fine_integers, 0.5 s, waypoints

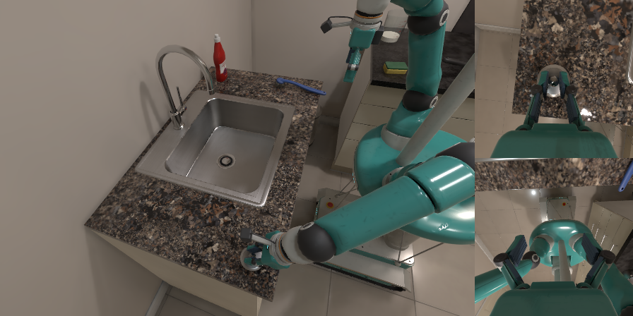R 369 45 1195, 0 0 -100, 0 -100 0, 96. L 508 571 940, 55 5 -83, 8 -100 0, 19. Camera 442 747 1583, 26 -58 -77, -94 -34 -6
36890,4521,119454,-31415,25,20,9599,50754,57100,93961,-29799,-1267,-9054,1922

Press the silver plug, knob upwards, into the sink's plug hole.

36873,4517,119459,-31415,25,12,9600,52131,54944,96796,-29793,-1273,-9073,0
